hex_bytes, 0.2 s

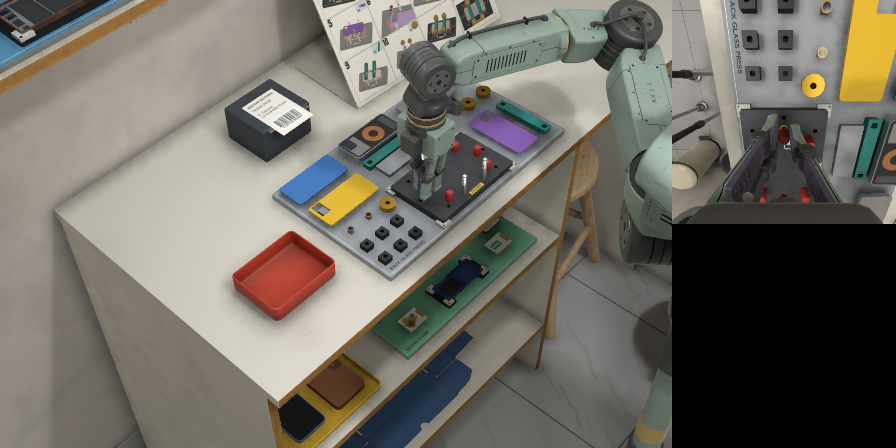R 97 1172 1179, 0 100 0, -71 0 70, 13. Base. Camera 2080, -4 73 68, 100 5 0

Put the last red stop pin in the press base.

80080081A800800800EA5800800800
